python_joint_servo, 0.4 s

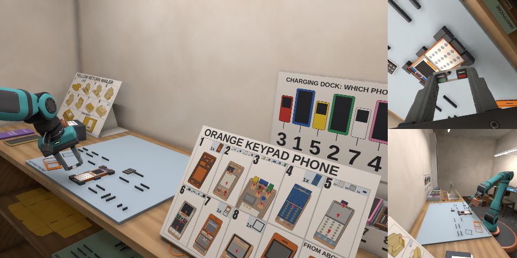R joints -24 -29 135 -15 52 -26, 424 115 72, 43 -2 -90, -76 53 -38, 39. Base. Camera -113 -776 496, 77 57 -28, 61 -79 5
arm.servo_j([-0.424, -0.504, 2.356, -0.258, 0.903, -0.457])
arm.gripper.move(0.039)
base.move(0.000, 0.000, 0.000)

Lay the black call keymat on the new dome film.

arm.servo_j([-0.341, -0.426, 2.283, -0.118, 1.036, -1.428])
arm.gripper.move(0.035)
